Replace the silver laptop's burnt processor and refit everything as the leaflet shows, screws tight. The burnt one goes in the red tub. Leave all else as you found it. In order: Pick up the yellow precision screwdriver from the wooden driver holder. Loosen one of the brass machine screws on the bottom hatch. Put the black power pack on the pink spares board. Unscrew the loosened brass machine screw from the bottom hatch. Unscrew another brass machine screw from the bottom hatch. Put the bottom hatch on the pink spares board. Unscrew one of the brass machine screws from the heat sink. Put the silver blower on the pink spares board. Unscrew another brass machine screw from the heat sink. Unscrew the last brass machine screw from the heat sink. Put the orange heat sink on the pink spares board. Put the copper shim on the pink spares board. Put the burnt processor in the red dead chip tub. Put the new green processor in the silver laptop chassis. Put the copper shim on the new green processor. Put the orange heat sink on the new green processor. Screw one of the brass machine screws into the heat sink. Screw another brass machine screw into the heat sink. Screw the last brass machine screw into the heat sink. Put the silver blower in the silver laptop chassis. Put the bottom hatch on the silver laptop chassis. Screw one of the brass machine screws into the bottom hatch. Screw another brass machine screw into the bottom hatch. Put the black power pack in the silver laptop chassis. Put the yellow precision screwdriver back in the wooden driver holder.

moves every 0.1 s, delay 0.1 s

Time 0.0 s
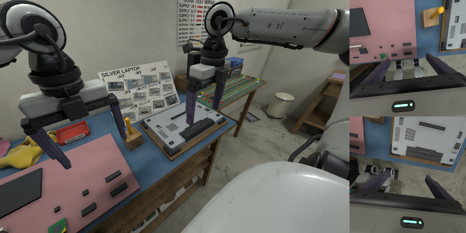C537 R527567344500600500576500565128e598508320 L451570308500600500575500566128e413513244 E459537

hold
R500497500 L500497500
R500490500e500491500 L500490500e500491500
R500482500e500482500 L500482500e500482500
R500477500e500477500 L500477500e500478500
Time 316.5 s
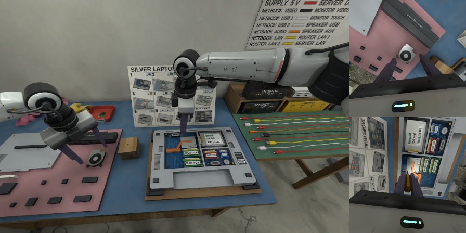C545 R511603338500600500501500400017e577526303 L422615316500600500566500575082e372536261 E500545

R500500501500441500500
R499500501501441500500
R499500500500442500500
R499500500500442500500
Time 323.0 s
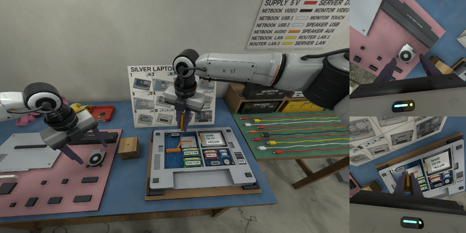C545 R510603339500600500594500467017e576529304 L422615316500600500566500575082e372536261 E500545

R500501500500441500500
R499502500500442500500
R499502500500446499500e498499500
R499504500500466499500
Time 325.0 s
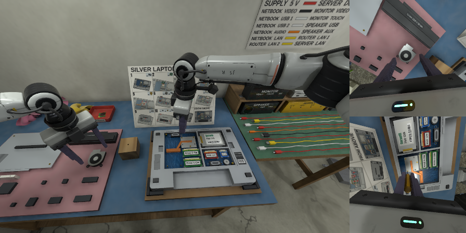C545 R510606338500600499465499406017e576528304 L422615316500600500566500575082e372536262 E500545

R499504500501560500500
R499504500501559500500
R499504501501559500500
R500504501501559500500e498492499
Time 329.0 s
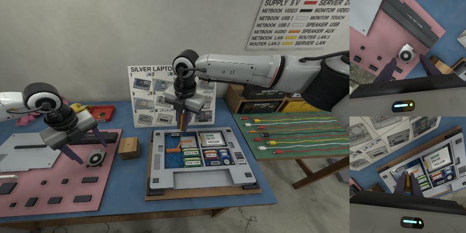C545 R510604339500600500591500458017e576530304 L422615316500600500566500575082e372536261 E500545

R500500500500441500500e500500500
R499500500500442500500
R499501500500442500500
R499503499500445500500
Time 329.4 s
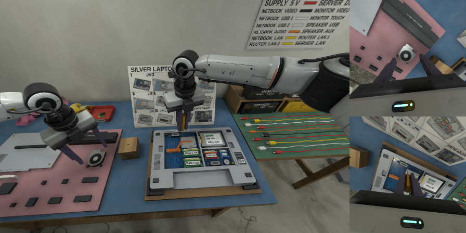C545 R510604339500600500590500544017e576531304 L422615316500600500566500575082e372536261 E500545

R500504500500466500500
R500505500500492500500
R500505500500523500500
R501504500501546500500
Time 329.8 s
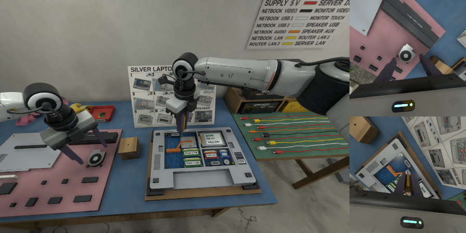C545 R510606339500600500570500572017e576533304 L422615316500600500566500575082e372536261 E500545

R501505500500557500500
R501505500499559500500e499498500
R501505500499560500500e499497500
R500505499500560500500e500499500
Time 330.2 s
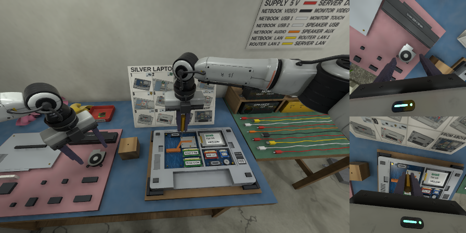C545 R510605339500600500600500497017e576532304 L422615316500600500566500575082e372536261 E500545

R500505499500559500500e500499500
R500505499500559500500e502498499
R500505499500560501500
R500505499500560501500
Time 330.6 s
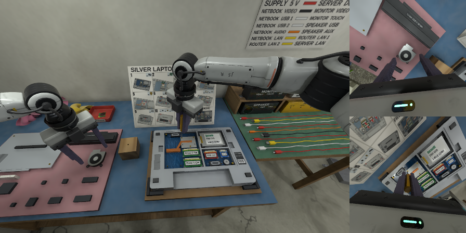C545 R510606339501600500560500420017e576530304 L422615316500600500566500575082e372536261 E500545

R500505499500560501500
R499505499500560501500
R499505500500559501500
R499505500500559500500
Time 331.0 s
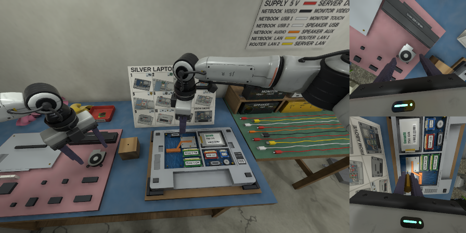C545 R510606338500600500476500403017e576530304 L422615316500600500566500575082e372536262 E500545

R499505500501560500500e498496500
R499505500501560500500e500494499
R499505501501560501500e501495499
R499504501501559501500
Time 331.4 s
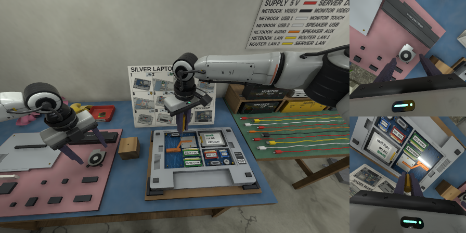C545 R510605338501600500410500457017e576527304 L422615316500600500566500575082e372536262 E500545

R499504501501559500500
R499504501501560500500
R499504501501560500500
R499504502500560500500
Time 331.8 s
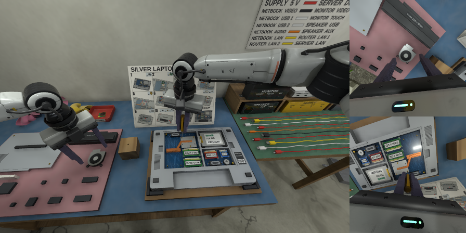C545 R510605338500600500406500533017e575525304 L422615316500600500566500575082e372536261 E500545

R500504502500560500500
R500504501501559500500
R500504501501559500500e497492499
R500504501500556500500
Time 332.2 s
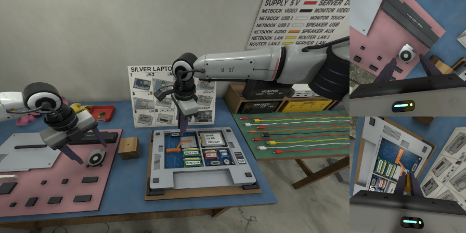C545 R509605338500600500476500597017e574523303 L422615316500600500566500575082e372536261 E500545

R500504501500535500500
R501504501500513500500
hold
hold
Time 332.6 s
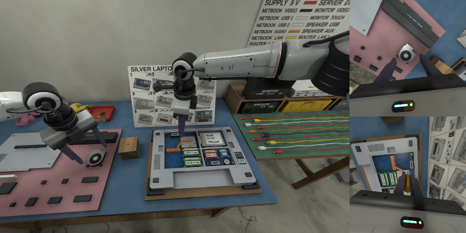C545 R509605338500600500518500598017e573521303 L422615316500600500566500575082e372536261 E500545

R500499500
R500495500500497500500
R500494500500476500500
R500497500500453500500
R500500499500443500500
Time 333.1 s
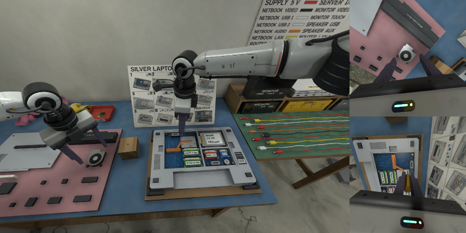C545 R509604338500600500503500600017e574520303 L422615316500600500566500575082e372535261 E500545

R501500499500442500500
R500500499500442500500
R500500500500441500500
R500500500500441500500
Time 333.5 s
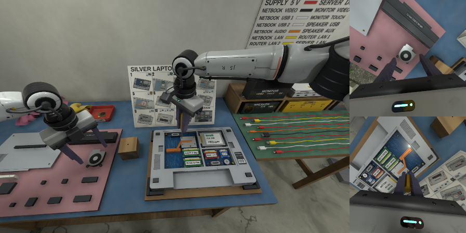C545 R510604338500600500426500567017e575524303 L422615316500600500566500575082e372535261 E500545

R501500500500442500500
R501500500500442500500
R501500500500441500500e502502500
R501500500500441501500
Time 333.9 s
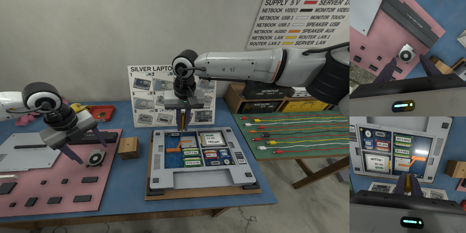C545 R510604338500600500401500485017e576526303 L422615316500600500566500575082e372535261 E500545

R501500500500441501500
R500501500500441500500
R500500501500442500500
R500500501500442500500
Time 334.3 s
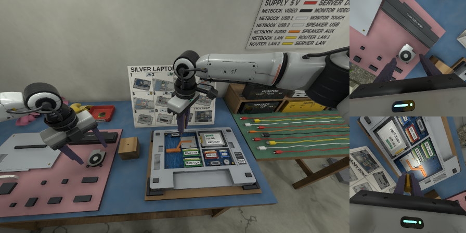C545 R510604338500600500450500413017e577528304 L422615316500600500566500575082e372536261 E500545

R500500501500441500500
R500500500500441500500
R499500500500441500500e499499500
R500500501500441500500
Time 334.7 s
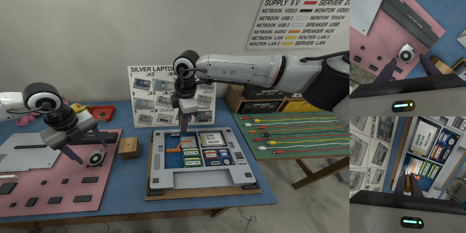C545 R510604338500600500535500406017e577530304 L422615316500600500566500575082e372536261 E500545

R499500501500442500500
R499500500500442500500
R500500500500441499500
R500500500500441499500
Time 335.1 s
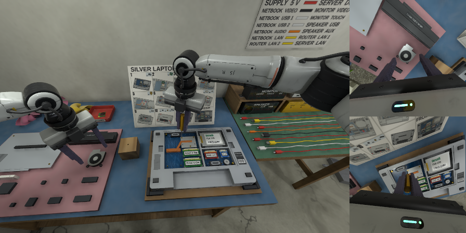C545 R510604339500600500595500468017e576531304 L422615316500600500566500575082e372536261 E500545

R499500500500441500500
R499501500500441500500
R500502500500446500500
R500504500500466500500
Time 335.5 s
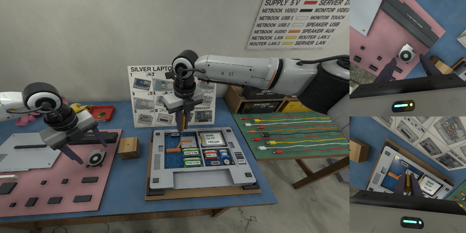C545 R510604339500600500584500554017e576532304 L422615316500600500566500575082e372536261 E500545

R500505500500492500500
R500506500500523500500
R500505500500547500500
R501506500500557500500e500498500
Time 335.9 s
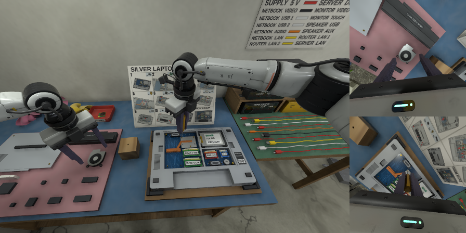C545 R510605339500600500575500566017e576534304 L422615316500600500566500575082e372536261 E500545

R501506500500559500500e500498500
R501506500500559500500e500499500
R500506500500559500500
R500506499500560501500
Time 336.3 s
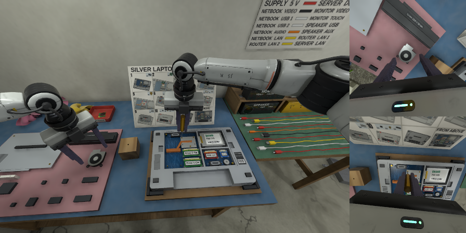C545 R510606339501600500599499486017e576532304 L422615316500600500566500575082e372536262 E500545

R500506499500560501500
R500506499500560501500
R500506499500560501500
R499506499500559501500
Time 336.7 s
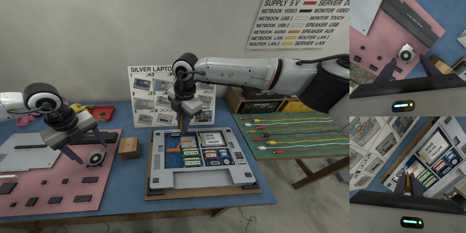C545 R510606339501600500551500414017e576531304 L422615316500600500566500575082e372536262 E500545

R499506500500559501500e500498500
R499506500500560501500e499495500
R499506500501560500500e502498499
R499506500501560500500e500500500
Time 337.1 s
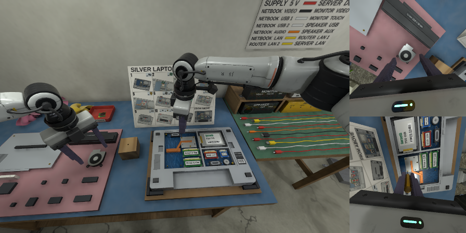C545 R510606338500600499466500406017e576529304 L422615316500600500566500575082e372536262 E500545

R499506500501560501500e501500500
R499506500501560501500e500498500
R499506501500560500500
R499506501500560500500
